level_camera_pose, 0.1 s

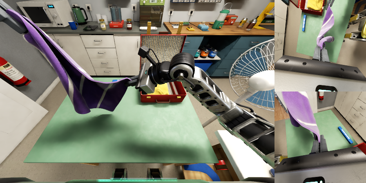R -37 263 280, -76 57 31, 23 -20 95, 3. L -272 57 254, 32 93 19, 0 20 -98, 3. Base. Head 0 49. Camera 527, 0 75 66, 100 0 0
R491566320424557531523480595003 L432514314532593519500520402003 B500500500 E500500

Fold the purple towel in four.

R492564319428563529519477595000 L429518313530593522501523403000
